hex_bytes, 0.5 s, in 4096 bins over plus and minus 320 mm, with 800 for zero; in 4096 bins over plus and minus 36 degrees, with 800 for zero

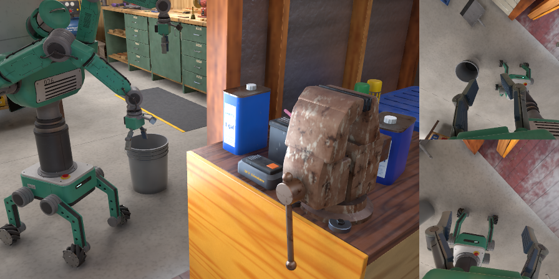R -317 685 1563, 0 100 0, -39 0 -92, 116. L -226 359 2017, -1 100 0, -9 0 -100, 46. Base. Camera 1339, 0 39 92, 100 0 0

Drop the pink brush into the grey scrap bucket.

8007F57FF7F28018000008007F08047F97FF8009B087E73A777
